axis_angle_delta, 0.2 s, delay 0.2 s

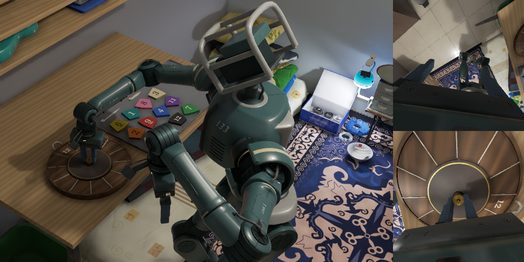R 494 -270 54, 0 0 -100, 94 -35 0, 24. L 329 260 387, 0 0 -100, 0 -100 0, 110. Base. Camera 495 1154 1412, -20 -73 -65, -98 21 6

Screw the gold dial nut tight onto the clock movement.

right position: 0.0 0.0 -0.2; rotation: 0.02 0.00 -1.00 21.0; gripper: 0.0
left position: 0.0 0.0 0.0
base: 0.0 0.0 0.0
